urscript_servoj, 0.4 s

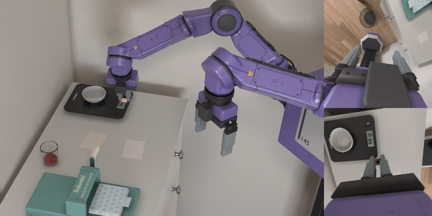R joints 150 24 -22 81 128 81 89, 453 -571 112, -22 -26 -94, -76 65 0, 17. L joints 143 -15 48 42 25 -126 88, 494 -64 317, 0 0 -100, 0 -100 0, 94. Torso joints 672. Camera 1188 698 1189, -46 -65 -61, -83 55 3
servoj([2.6101, 0.4114, -0.3852, 1.4132, 2.2272, 1.4125, 1.5492]) # right
rq_move(210) # right
servoj([2.4879, -0.2564, 0.8458, 0.7403, 0.4409, -2.1989, 1.5342]) # left
rq_move(0) # left
set_torso([0.672])

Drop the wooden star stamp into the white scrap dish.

servoj([2.3179, 0.5917, -0.3284, 0.8904, 2.1904, 1.5553, 1.2301]) # right
rq_move(254) # right
servoj([2.4860, -0.2572, 0.8455, 0.7376, 0.4426, -2.2020, 1.5356]) # left
